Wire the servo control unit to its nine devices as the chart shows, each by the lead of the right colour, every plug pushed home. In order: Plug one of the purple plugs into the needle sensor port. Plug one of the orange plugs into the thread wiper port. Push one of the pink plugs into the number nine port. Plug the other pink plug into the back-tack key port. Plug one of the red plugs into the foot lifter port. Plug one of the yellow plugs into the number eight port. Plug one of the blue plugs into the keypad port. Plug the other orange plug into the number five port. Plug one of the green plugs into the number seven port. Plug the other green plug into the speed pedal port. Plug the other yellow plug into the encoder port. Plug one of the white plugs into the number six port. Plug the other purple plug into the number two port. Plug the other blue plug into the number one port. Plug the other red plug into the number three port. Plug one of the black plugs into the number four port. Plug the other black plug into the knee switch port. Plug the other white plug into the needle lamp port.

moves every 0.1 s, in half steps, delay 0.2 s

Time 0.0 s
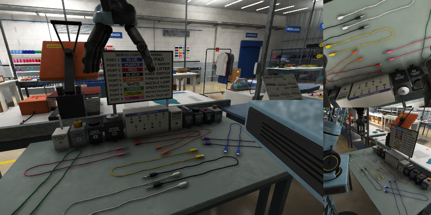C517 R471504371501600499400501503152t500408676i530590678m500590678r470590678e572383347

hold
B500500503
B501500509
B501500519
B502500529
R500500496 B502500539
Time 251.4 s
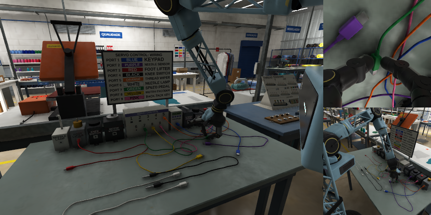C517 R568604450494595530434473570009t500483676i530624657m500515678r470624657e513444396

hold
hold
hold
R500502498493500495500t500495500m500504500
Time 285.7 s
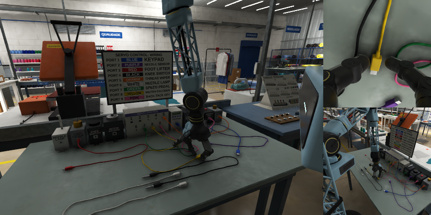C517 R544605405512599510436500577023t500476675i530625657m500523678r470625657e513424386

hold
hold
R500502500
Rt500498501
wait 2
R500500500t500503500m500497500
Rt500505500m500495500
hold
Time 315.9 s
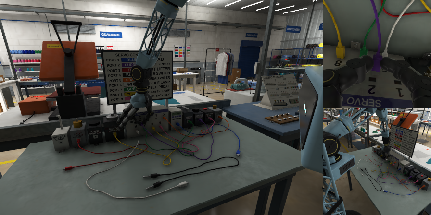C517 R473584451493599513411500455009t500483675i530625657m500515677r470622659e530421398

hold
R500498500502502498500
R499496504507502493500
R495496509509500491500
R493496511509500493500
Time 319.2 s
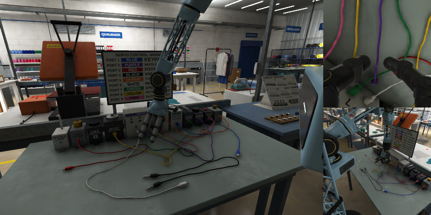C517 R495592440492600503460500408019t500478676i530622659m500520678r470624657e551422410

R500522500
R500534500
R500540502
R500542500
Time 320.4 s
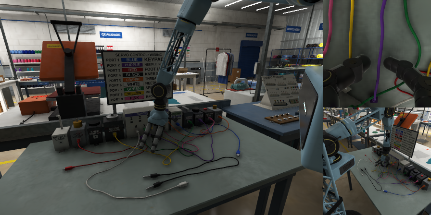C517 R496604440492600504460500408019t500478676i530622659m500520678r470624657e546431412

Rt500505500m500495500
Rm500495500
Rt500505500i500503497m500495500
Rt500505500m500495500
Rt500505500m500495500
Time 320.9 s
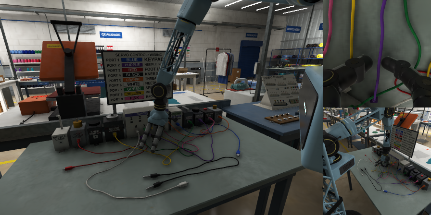C517 R496605440492600504460500408010t500482676i530621660m500516678r470624657e546431412

Rt500505500m500495500
Rt500505500m500495500
Rt500505500m500495500
Rt500501500m500497499
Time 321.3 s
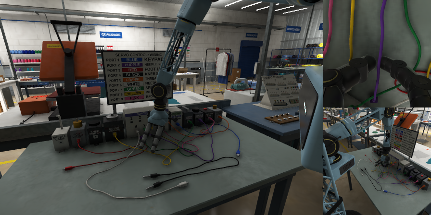C517 R496605440492600504460500408000t500487676i530621660m500511678r470624657e546431412

Rt500505498i500502499m500491496r500498502
Rt500504498i500498501m500494497r500495505
Ri500497503r500494505
Rt500503499i500494505r500495504
Ri500493506r500495504
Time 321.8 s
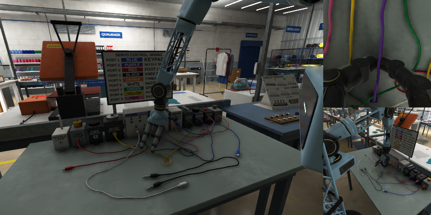C517 R496605440492600504460500408000t500489676i530620661m500508678r470621660e546431412

R502498500i500496503r500495504
R505486495i500499500m500495498
R511472489i500502498
R520462479
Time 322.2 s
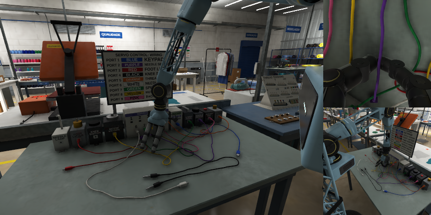C517 R496604440492600504460500408000t500489676i530612667m500508678r470614666e546430412

R527462471
R534472464498502498500t500507497m500489495
R539488459t500511495i500503498m500483492r500498501
R541504459t500511495i500501500m500482492r500495503
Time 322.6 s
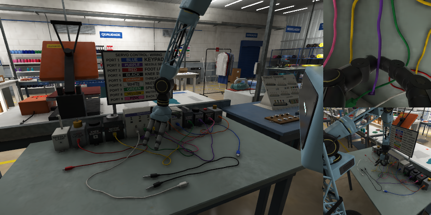C517 R501596434492600504460500408000t500489676i530611668m500508678r470614666e548421408

R541516459i500499501r500493504
R538526461i500497502r500492505
R536532463i500496503r500492505
R529530472r500492505
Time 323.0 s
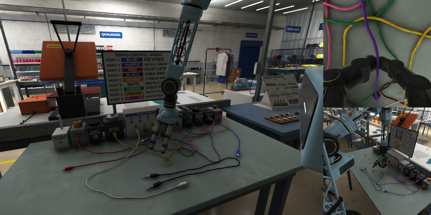C517 R509598427492600503459500409000t500490675i530611668m500507678r470608669e546419406

R520524479
R509512489
hold
R502500500
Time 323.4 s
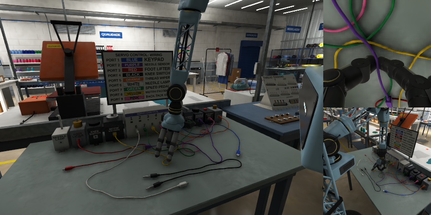C517 R514604422492600503460500409000t500490675i530608670m500507678r470600675e540421404

hold
hold
hold
hold
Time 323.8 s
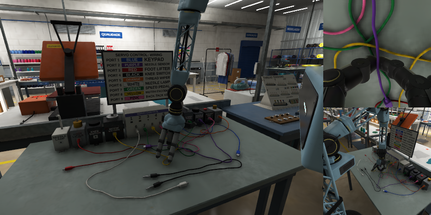C517 R514604421492600503460500409000t500490675i530608671m500507678r470599675e539422404

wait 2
Rt500509496i500502499m500486493r500502498
Rt500500498i500506496m500497496r500512493
Rt500489500i500513490m500511500r500520487
Rt500486501m500515501r500521485
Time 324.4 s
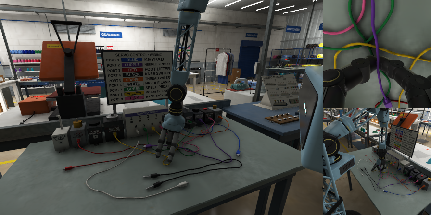C517 R514604421492600503460500409000t500489675i530609670m500507677r470602673e539422404

Rt500488501r500515488
hold
Ri500505496m500503500
Ri500505496
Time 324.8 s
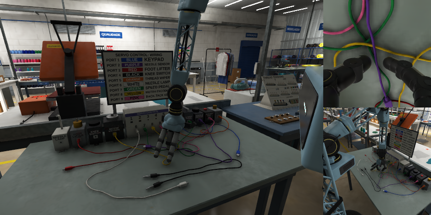C517 R514604421492600503460500409020t500477676i530618663m500521678r470622659e539422404

Ri500505496
Ri500503497
hold
hold
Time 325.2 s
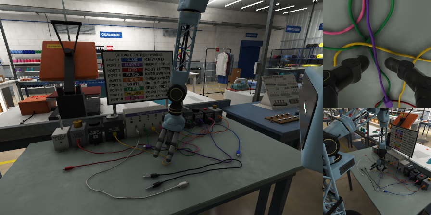C517 R514604421492600503460500409023t500476676i530623659m500522678r470624657e539422404

R498484498
R496464499
R492440501500492500500
R483426506500484502500
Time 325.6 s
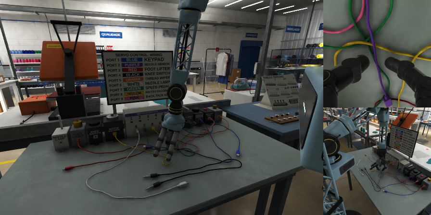C517 R514601421492600503460500409023t500476676i530624657m500522678r470624657e541419403

R455420512502468504500
R427430515503454506500
R403464518501446506500
R394502523499448506500
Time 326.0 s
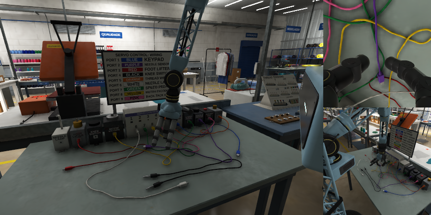C517 R507587423490599503475501403023t500476676i530624657m500522678r470624657e550410402

R410538521499458506500
R435556514499472506500
R462556505500486504500
R480544502
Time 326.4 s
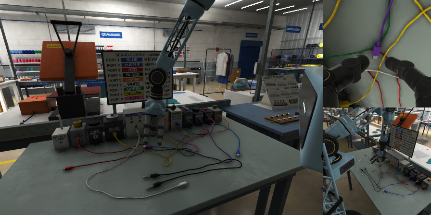C517 R488589427486599499509500400023t500476676i530624657m500522678r470624657e557420411

R490524501
hold
R500500500500500502500
hold
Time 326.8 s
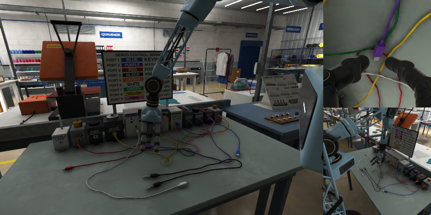C517 R484596427485599498513500401023t500476676i530624657m500522678r470624657e554429415

R500500500
R502500500500502500500
R508506497500510500500
R511514493500516500500
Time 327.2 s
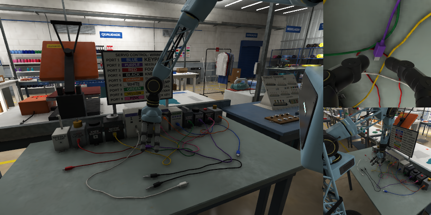C517 R484596427485599498512500401023t500476676i530624657m500522678r470624657e554429415

R513520490500514500500
R513522492500510500500
R509526495
R502526498
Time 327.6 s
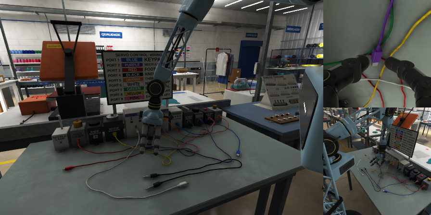C517 R486599426484599499504500400023t500476676i530624657m500522678r470624657e550429413

R496522500
R494514501
R496506500
hold
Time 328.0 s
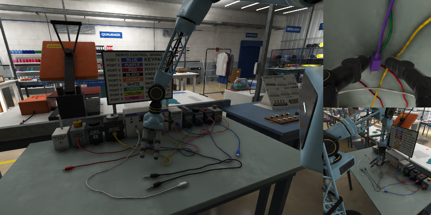C517 R486605426484599500502500400024t500476676i530624657m500522678r470624657e547432413

R498500500
hold
hold
hold
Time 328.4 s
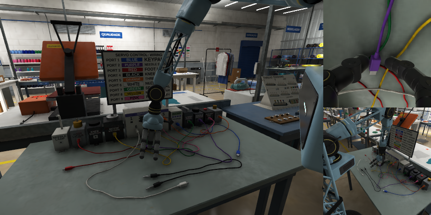C517 R486605426484599500502500400024t500476676i530624657m500522678r470624657e546432413

hold
hold
R500502500
hold
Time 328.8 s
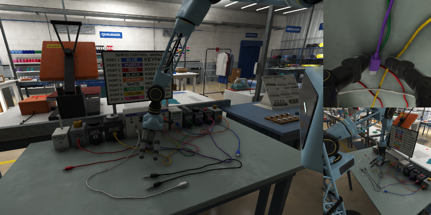C517 R486605426484599500502500400024t500476676i530624657m500522678r470624657e546432413

hold
hold
R500502500
hold
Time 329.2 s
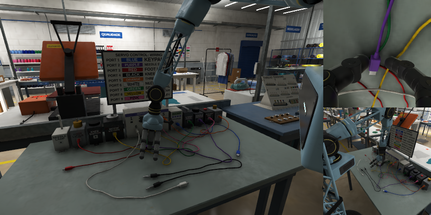C517 R486605426484599500502500400024t500476676i530624657m500522678r470624657e546433413

hold
hold
Rt500502500m500498500
Rt500505500m500495500
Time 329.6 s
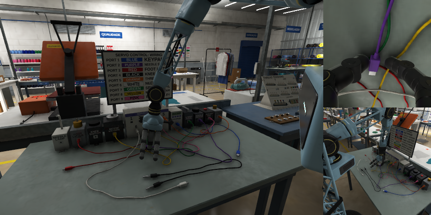C517 R486605426484599500502500400024t500475676i530624657m500522678r470624657e546433413

Rm500495500
Rt500505500m500495500
Rt500505500m500495500
Rt500506500m500495500
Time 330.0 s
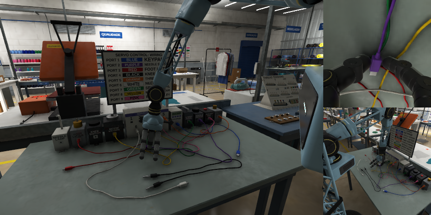C517 R486605426484599500502500400016t500479676i530624657m500518678r470624657e546433413

Rt500506498i500499501m500491497r500499501
Rt500518493i500494505m500474488r500494505
Rt500527486i500493506m500460477r500493506
Rt500530485i500492506m500458475r500492506
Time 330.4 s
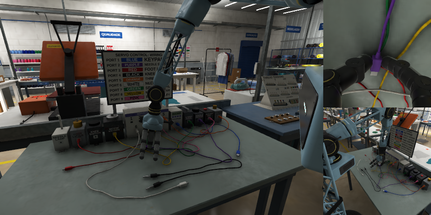C517 R486605426484599500502500400011t500481676i530623658m500515678r470623658e546433413

Rt500529485i500492506r500492506
Ri500492506r500492506
Ri500492505r500492505
Ri500492505r500492505
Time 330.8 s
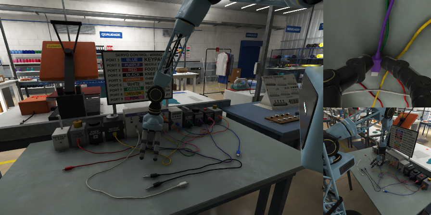C517 R486605426484599500502500400009t500482676i530614665m500515678r470614665e546433413

Ri500492505r500492505
Ri500492505r500492505
Ri500492505r500492505
R500498500
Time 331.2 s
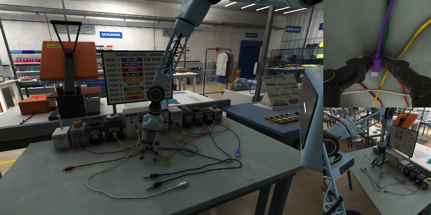C517 R486605426484599500502500400009t500482676i530604672m500515678r470604672e546433413

R500486500
R500468500500502500500
R498444502498512500500
R497428504496524500500
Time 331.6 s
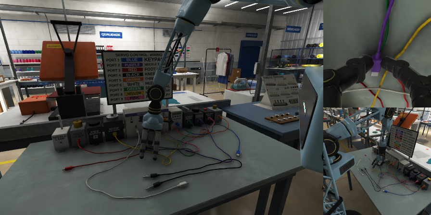C517 R486604426484599500502500400009t500483676i530598675m500515678r470598675e546432413

R495422511494538501500
R496424513494552501500
R492430515492558503500
R488436520492558503500
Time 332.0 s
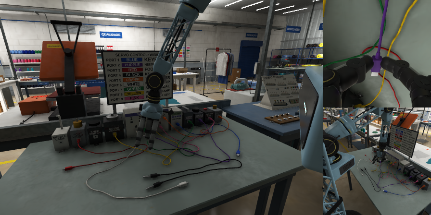C517 R485587428484599501476497403009t500483676i530598675m500515678r470598675e551418408

R486450534492558503500
R481464545493560505500
R476488553493560505500
R473510560495556505500
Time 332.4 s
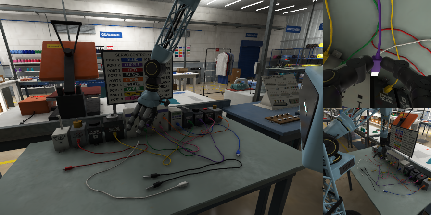C517 R482576434482598503437491423009t500483676i530598675m500515678r470598675e552411404

R473532562497548504500
R475538559499540504500
R480532551499524504500
R487520540500508502500
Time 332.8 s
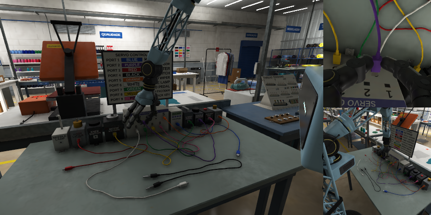C517 R477580445481598506416487448009t500483676i530598675m500515678r470598675e547416405

R493508523
R497502506
hold
hold
